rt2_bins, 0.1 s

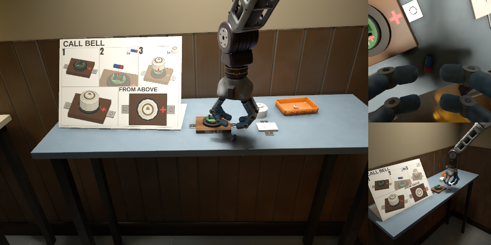R 799 224 55, 0 0 -100, -36 -93 0, 21, tips 18 -19 131, 18 18 131, -18 18 131, -18 -18 131. Camera 121 320 456, 86 6 -50, 4 -100 -5

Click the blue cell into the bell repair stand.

0 128 128 128 128 128 126 213 128 128 128 128 128 128 128 128 128 128 128 128
